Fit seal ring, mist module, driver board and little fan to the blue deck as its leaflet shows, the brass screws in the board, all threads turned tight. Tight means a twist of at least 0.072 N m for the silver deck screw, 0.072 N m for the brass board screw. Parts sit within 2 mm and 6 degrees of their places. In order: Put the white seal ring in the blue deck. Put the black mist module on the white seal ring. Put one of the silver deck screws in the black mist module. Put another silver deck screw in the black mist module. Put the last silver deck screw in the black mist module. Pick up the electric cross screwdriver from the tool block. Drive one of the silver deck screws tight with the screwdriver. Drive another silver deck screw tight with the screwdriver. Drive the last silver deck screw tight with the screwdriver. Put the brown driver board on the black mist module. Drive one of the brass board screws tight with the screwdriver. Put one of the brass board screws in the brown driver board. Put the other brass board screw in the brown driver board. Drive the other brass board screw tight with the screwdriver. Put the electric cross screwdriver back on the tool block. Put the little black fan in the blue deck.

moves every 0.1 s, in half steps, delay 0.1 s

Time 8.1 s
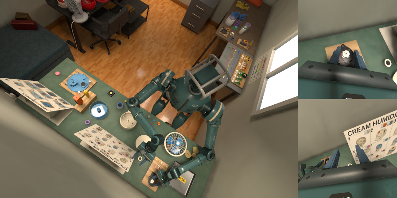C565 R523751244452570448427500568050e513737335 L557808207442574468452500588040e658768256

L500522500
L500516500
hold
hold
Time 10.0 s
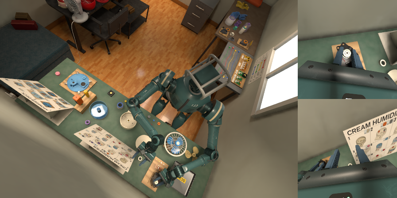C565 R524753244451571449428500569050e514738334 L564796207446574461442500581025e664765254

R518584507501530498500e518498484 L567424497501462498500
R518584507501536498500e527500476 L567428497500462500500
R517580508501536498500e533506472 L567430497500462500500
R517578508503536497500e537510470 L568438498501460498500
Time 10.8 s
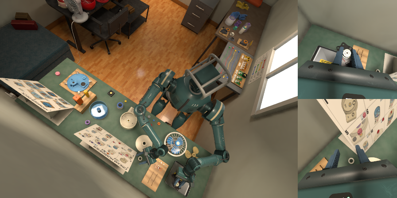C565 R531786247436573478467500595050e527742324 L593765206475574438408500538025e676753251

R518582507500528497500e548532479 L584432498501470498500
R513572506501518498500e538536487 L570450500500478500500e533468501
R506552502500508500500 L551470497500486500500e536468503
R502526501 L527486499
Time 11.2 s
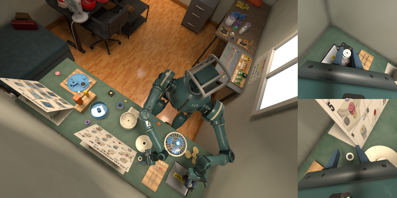C565 R534803249434574491487500599050e536749320 L610752206488574434402500518025e682747251

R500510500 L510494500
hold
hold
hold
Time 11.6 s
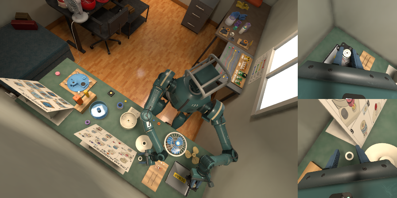C565 R535807249433574492488500599050e537751320 L614750206490574434401500515025e685745251

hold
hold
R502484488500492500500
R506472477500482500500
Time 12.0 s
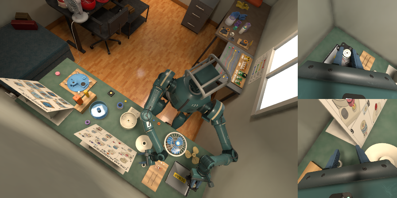C565 R535807249433574492488500599050e537751320 L614750206490574434401500515025e685745251

R516478467500472500500
R526494464500468500500
R534506461500466500500
R536514462500468500500
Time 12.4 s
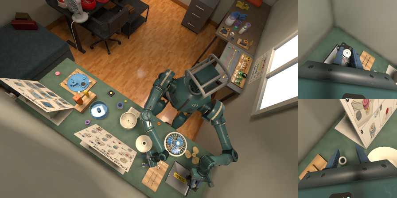C565 R538803243436574480470500595050e537749319 L613750206490574434401500515025e685745251

R530522473500478500500
R518526484500490500500 L500500500
R506518492500496500500
hold
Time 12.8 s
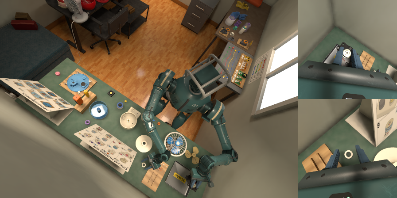C565 R544807237440574470455500589050e541750318 L614750206490574434401500515025e685745251

R498500499
hold
hold
R502518501
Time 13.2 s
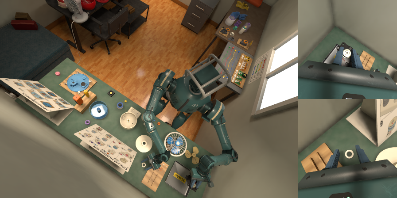C565 R544808236440574470454500589050e541751318 L613750206490574434401500515025e685745251

R502534501
R502538501
R500532500
R502526501
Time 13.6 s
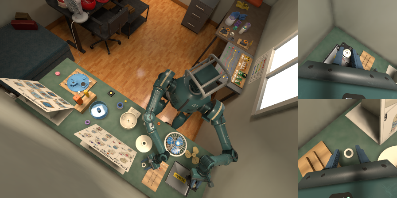C565 R544813236440574470455500589050e543754318 L614750206490574434401500515025e685745251

R500522500
R500512500
hold
hold
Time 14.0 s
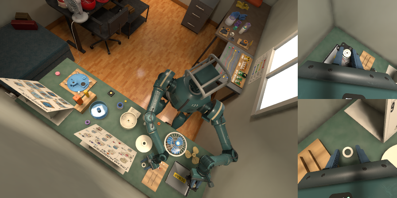C565 R544818236440574470454500589050e545756318 L614750206490574434401500515025e685745251

R500500500500500500497
R500500500500500500496
R500500500500500500497
hold
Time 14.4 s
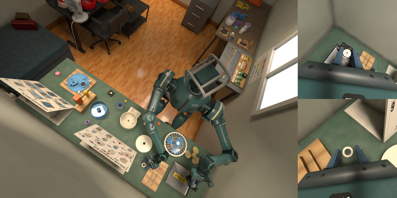C565 R544818236440574470454500589046e545756318 L614750206490574434401500515025e685745251

R500500500500500500497
hold
R500500500500500500497
hold
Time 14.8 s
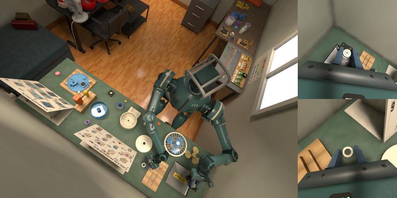C565 R544818236440574470454500589041e545756318 L614750206490574434401500515025e685745251

R500500500500500500497
hold
R500500500500500500497
hold
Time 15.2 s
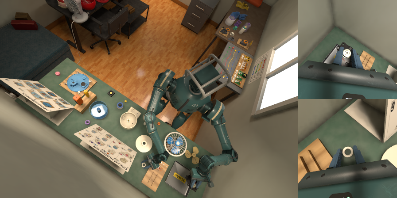C565 R544818236440574470454500589035e545756318 L614750206490574434401500515025e685745251

R500500500500500500497
hold
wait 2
R500484500
R500464500500498500497
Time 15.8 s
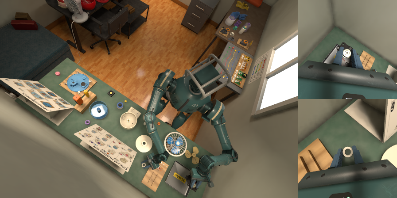C565 R544818236440574470454500589031e545756318 L614750206490574434401500515025e685745251

R497442500500492500496
R496430502500486500508
R492418507500478500500
R490414510500470500508
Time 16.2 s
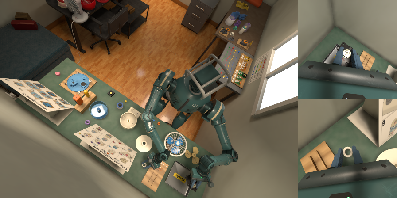C565 R544807236442574466449500586029e538750319 L614750206490574434401500515025e685745251

R487418513500466500500
R486428517501466498500
R487430520501466498500
R487434523500466500500
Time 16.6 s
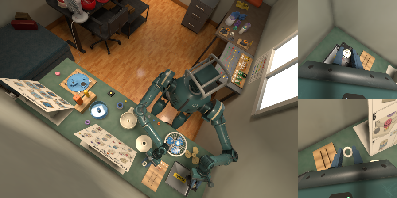C565 R541790239452574453430500572029e523740326 L614750206490574434401500515025e685745251

R487434523500466500500
R487436526500464500500
R487432526500464500500
R487430528500466500500
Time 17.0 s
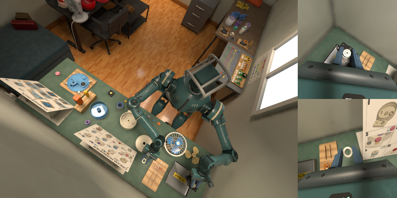C565 R539776244465574443414500552029e512733336 L614750206490574434401500515025e685745251

R485424532498468499500
R483424530498472499500e467466553
R484438526501480498500
R487456520501488498500
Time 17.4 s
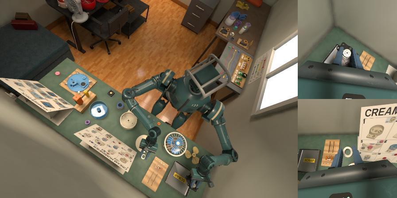C565 R535760251480574436405500530029e503726348 L613750206490574434401500515025e685744251

R492480509500494500500
R496492502
hold
hold
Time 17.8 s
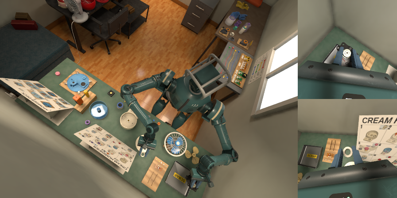C565 R533754253484574435403500524029e501724352 L614750206490574434401500515025e685744252

hold
B500498499
B500496496
B500493493
B501490491
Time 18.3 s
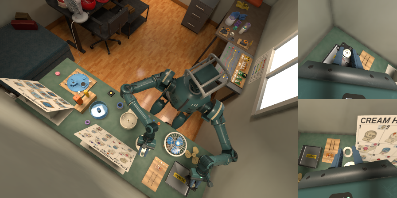C565 R532754254483574435403500525029e501724353 L612750206490574434401500516025e684744252

B501486488
B501483486
B501481483
B502479481
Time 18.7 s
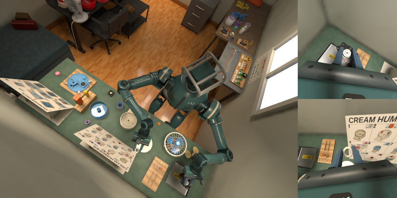C565 R522754261481574436404500529029e495724360 L600750210487574434402500520025e675744252

B502476478
B502474476
B502471474
B502469473
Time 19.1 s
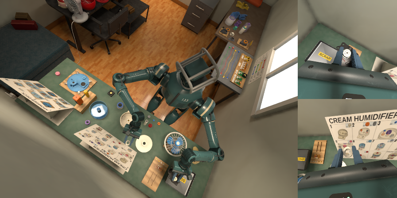C565 R506754273477574437406500535029e486724373 L580750217483574435403501526025e659744254

B502467471
B502466469
B502464467
B503463466
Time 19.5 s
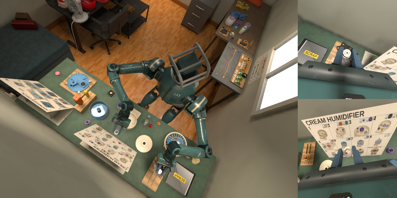C565 R486754291471574439410500543029e476724392 L555750229477574437406500534025e638744259

B503462465
B502461465
B502460464
B502459464
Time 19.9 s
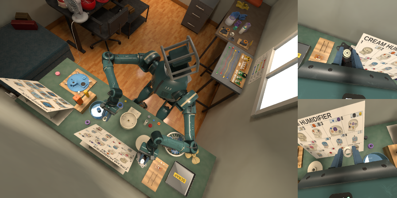C565 R465754314465574443415500552029e465724415 L527750245471575440410501544025e612744266

B503459463
B503460463
B503460463
B502460464
